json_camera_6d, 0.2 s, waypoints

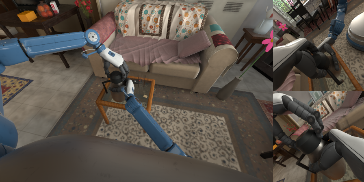R -154 -57 857, -80 -19 56, 54 -64 55, 111, tips 23 0 176, 30 134 181, 7 130 178, -17 135 174, -39 136 151. L -142 -102 780, -2 65 76, -98 -15 11, 83, tips 22 -12 177, 30 -117 178, 5 -118 178, -18 -112 172, -39 -127 155. Camera 763, 0 -65 -76
{"right": {"position": [-0.154, -0.057, 0.857], "rotation": [-0.255, -0.740, -0.622, 0.536, -0.644, 0.546], "gripper": 0.111, "thumb": [0.023, 0.000, 0.176], "index": [0.030, 0.134, 0.181], "middle": [0.007, 0.130, 0.178], "ring": [-0.017, 0.135, 0.174], "little": [-0.039, 0.136, 0.151]}, "left": {"position": [-0.142, -0.102, 0.780], "rotation": [-0.183, 0.746, -0.641, -0.983, -0.151, 0.106], "gripper": 0.083, "thumb": [0.022, -0.012, 0.177], "index": [0.030, -0.117, 0.178], "middle": [0.005, -0.118, 0.178], "ring": [-0.018, -0.112, 0.172], "little": [-0.039, -0.127, 0.155]}}

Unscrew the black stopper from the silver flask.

{"right": {"position": [-0.155, -0.053, 0.860], "rotation": [-0.250, -0.744, -0.620, 0.540, -0.638, 0.549], "gripper": 0.096, "thumb": [0.015, 0.033, 0.176], "index": [0.029, 0.128, 0.182], "middle": [0.007, 0.120, 0.177], "ring": [-0.017, 0.130, 0.174], "little": [-0.039, 0.134, 0.153]}, "left": {"position": [-0.138, -0.102, 0.780], "rotation": [0.108, 0.765, -0.635, -0.994, 0.079, -0.073], "gripper": 0.068, "thumb": [0.024, -0.048, 0.172], "index": [0.029, -0.097, 0.176], "middle": [0.006, -0.106, 0.176], "ring": [-0.018, -0.112, 0.172], "little": [-0.039, -0.127, 0.155]}}
